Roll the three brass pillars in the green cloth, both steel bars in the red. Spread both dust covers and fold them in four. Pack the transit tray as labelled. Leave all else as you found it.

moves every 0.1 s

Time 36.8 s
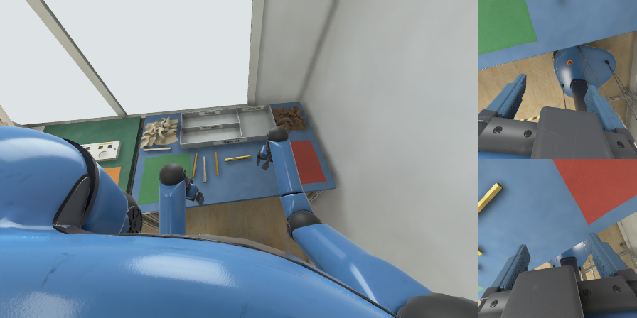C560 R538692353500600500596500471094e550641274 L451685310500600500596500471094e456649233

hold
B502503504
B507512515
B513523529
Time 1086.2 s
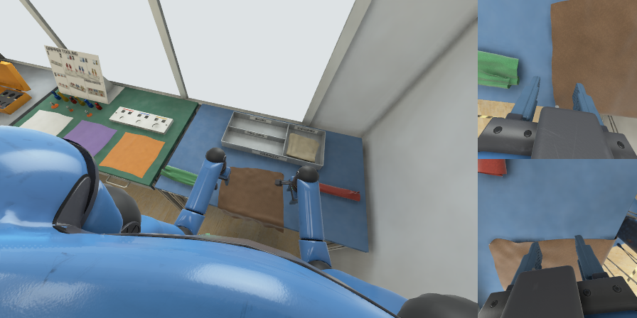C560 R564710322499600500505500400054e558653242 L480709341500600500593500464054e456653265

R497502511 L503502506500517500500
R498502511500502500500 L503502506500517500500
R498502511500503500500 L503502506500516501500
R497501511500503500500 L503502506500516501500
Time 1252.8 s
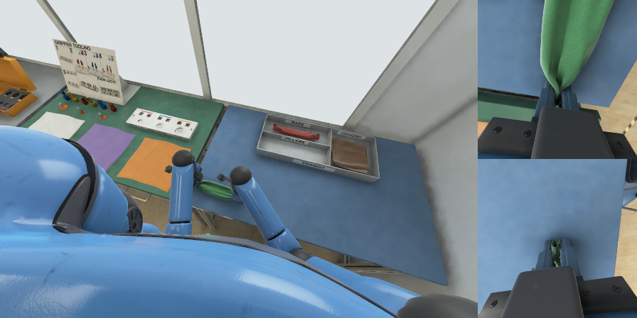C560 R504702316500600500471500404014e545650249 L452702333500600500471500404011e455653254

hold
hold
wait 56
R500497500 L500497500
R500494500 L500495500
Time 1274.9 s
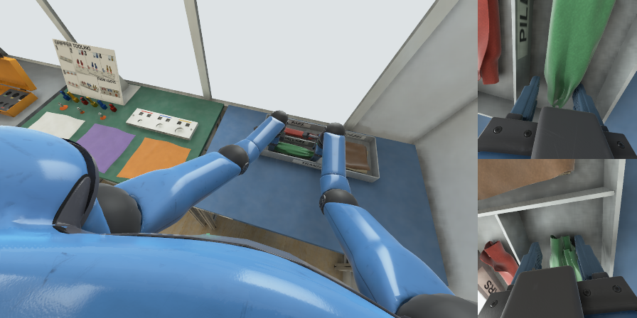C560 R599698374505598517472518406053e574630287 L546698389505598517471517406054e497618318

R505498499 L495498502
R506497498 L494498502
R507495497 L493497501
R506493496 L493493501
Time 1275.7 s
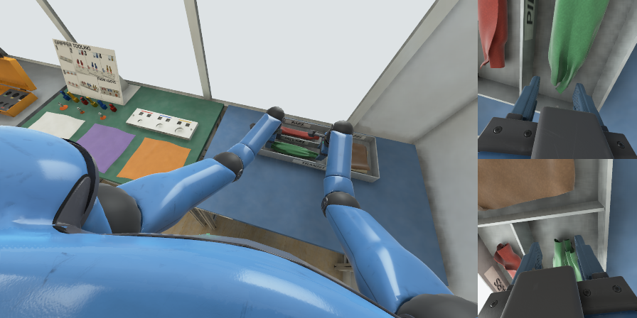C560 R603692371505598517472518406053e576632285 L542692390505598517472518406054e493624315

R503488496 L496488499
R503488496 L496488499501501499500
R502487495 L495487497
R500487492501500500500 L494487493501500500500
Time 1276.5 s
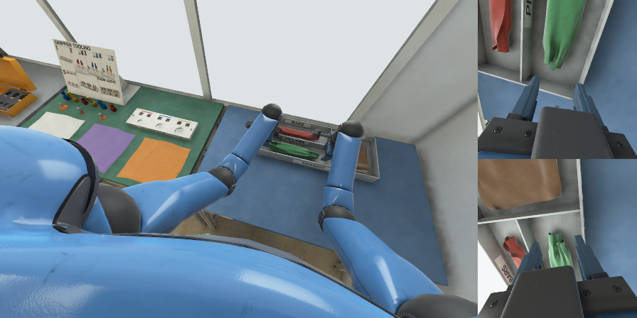C560 R603680363507597522472523407057e573639276 L536681383507597522472523407060e486634306

R495487483502500499500 L493487485503500500500
R496490487502500500500 L494489488502500500500
R498494492501500500500 L496493492
hold
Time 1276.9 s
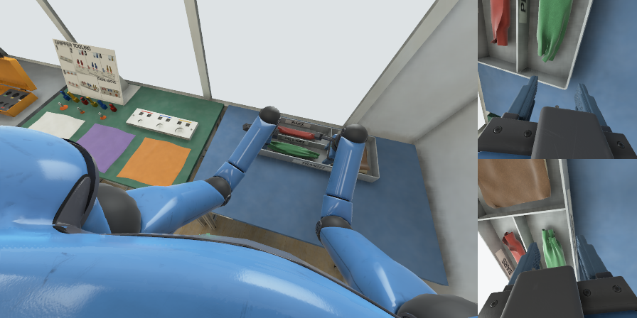C559 R601676358508596525472526408059e572642271 L534676378508597525472526408060e484639301

R500500499 L500500499
hold
hold
hold
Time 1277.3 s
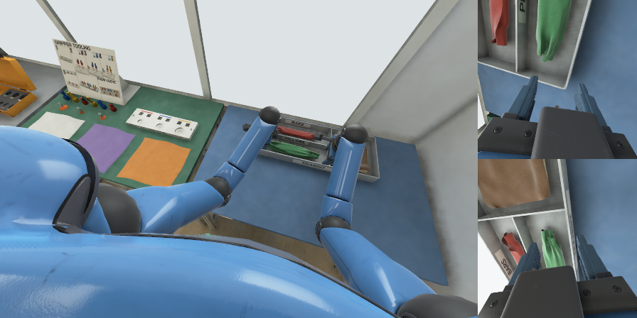C560 R601676357508597525472526407059e572642270 L534676377508597525472526407060e484639300

R499499497 L497499498
R499499494501500500500 L494499495501500500500
R499498488 L488499492502500499500
R499497483502500499508 L483497488502500499508
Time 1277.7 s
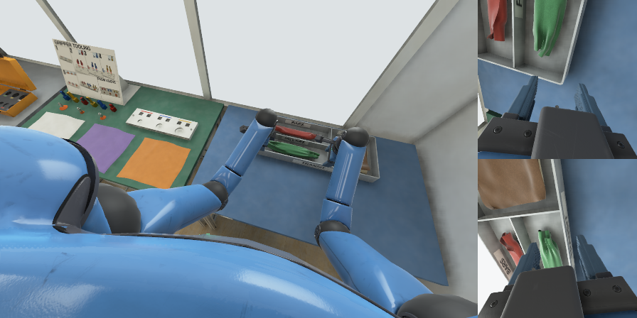C560 R601675353508596526472527408059e571644267 L530675375508596526472528408060e481641297

R498497478503500499500 L478497484502500499500
R498497475503500499512 L475497482503500499511
R498497474503500499500 L474497481503500500500
R498497474503500499506 L474497481503500500515
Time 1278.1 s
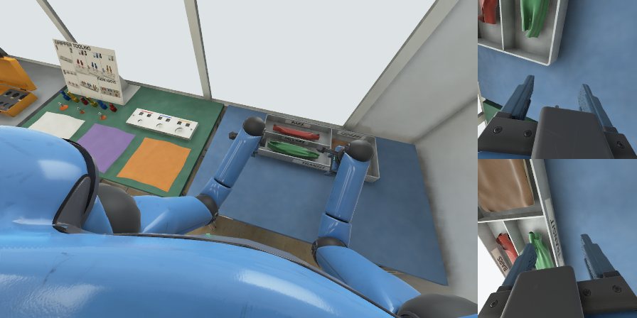C559 R600674343509595531473532409075e568648257 L519674367509595531473532409075e473647289

R498497474502500499500 L474497482503500499500
R498497474502500499504 L474497482502500499504
R498497474503500499500 L474497481502500500500
R498497474503500500504 L474497481503500500504
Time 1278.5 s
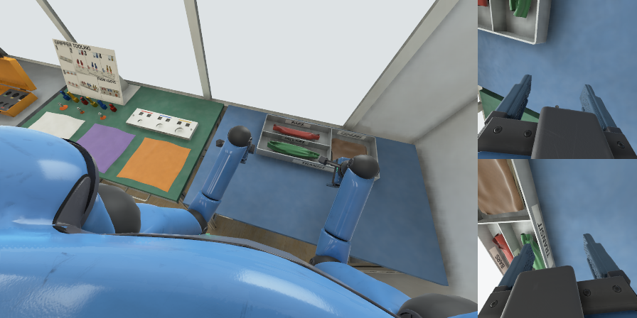C560 R599673331511593535474537411083e565652246 L508673359511593534473536411083e465651278

R498497474503501500500 L474497481503500499500
R498497474503500499504 L474497481503500499504
R498497474502500499500 L473497481503500499500
R498497474502500499507 L474497481503499499507
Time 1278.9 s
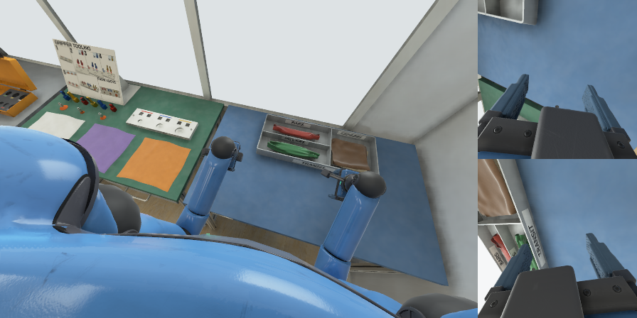C559 R599671320512591539473541413093e560653234 L496671350512591539474541413093e457653265

R498497474503500499500 L474497482503499500500
R499497475503500499500 L475497482503500500500
R498497478502500499500 L478497484
R498498481502500499500 L481497487502500499500
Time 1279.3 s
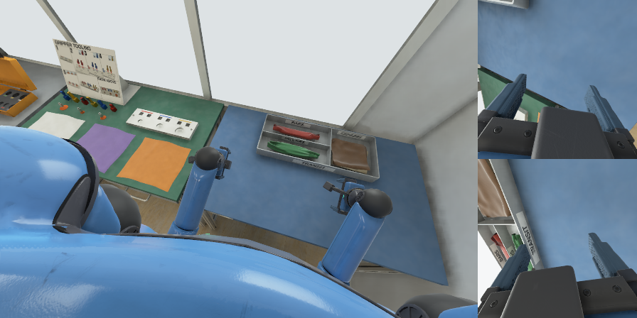C559 R598670309513589543474545414094e554653224 L486670343513590542474544414094e451653253

R499499487 L487498491
R500499492 L492499494
hold
hold
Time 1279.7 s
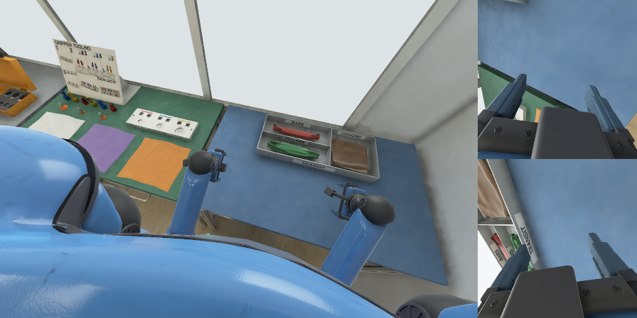C559 R598669306513589543475545415094e552653220 L483669341514589543475545415094e450653248

hold
hold
hold
hold
hold
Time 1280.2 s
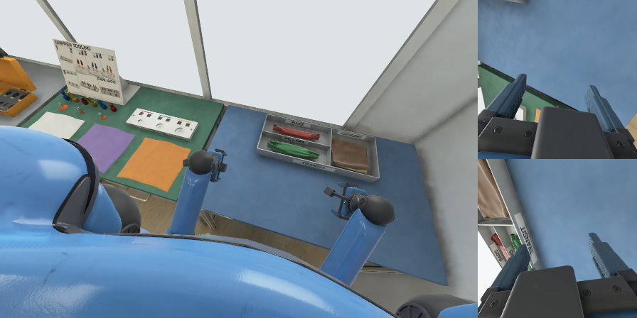C559 R598670306513589543474545415094e552653220 L483669341513589543474545415094e450653248

hold
hold
hold
hold
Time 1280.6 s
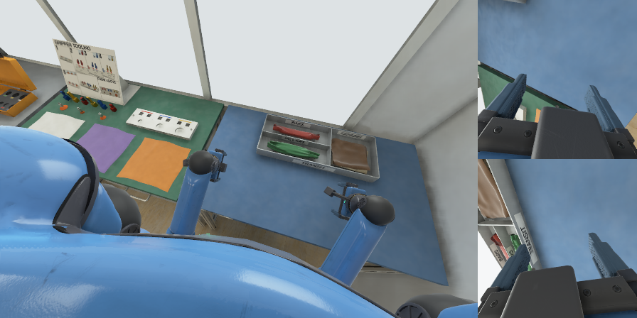C560 R598670306513589543474545415094e552653220 L483670341513589543474545415094e450653248

hold
hold
hold
hold
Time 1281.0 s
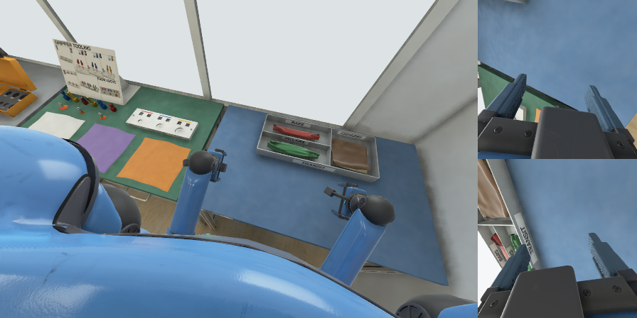C559 R598670306513589543474545415094e552653220 L483669341513589543475545415094e450653248

done
